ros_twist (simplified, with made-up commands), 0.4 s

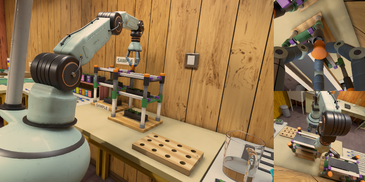R 597 182 355, 0 0 -100, 50 -87 -1, 24, tips 0 -20 145, 17 10 145, -18 10 146. Base. Camera -312 -557 401, 78 60 -19, 62 -78 8

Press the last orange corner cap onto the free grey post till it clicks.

twist: {linear: {x: -0.006, y: 0.003, z: -0.045}, angular: {x: -0.07, y: 0.00, z: 0.00}}
gripper: {position: 0.009}
thumb: {thumb_x: 0.000, thumb_y: 0.000, thumb_z: 0.000}
index: {index_x: 0.000, index_y: 0.000, index_z: 0.000}
middle: {middle_x: 0.000, middle_y: 0.000, middle_z: 0.000}
cmd_vel: {linear: {x: 0.000, y: 0.000}, angular: {z: 0.000}}
